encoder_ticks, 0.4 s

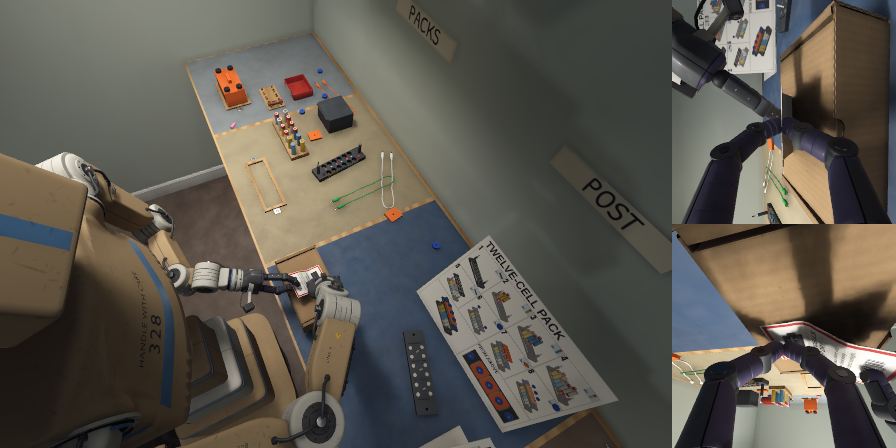R joints 72 13 -86 71 -52 -4 -25, 463 3 940, 13 54 -83, -97 25 0, 0, tips 0 -8 145, 0 6 146. L joints 11 14 -80 108 57 -34 12, 384 12 960, 87 -37 -34, -37 -3 -93, 0, tips 0 4 145, 0 -7 146. Torso joints 602. Base. Camera 322 -319 1869, 24 44 -86, 90 -44 3
2862,2196,1069,2858,1460,2004,1761,0,0,-8,145,0,6,146,2174,2207,1134,3273,2695,1665,2188,0,0,4,145,0,-7,146,602,0,0,2048

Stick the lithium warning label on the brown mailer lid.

2849,2191,1062,2841,1476,2004,1746,0,0,5,139,0,-15,135,2178,2208,1131,3274,2698,1662,2189,0,0,-10,138,0,16,134,602,0,0,2048
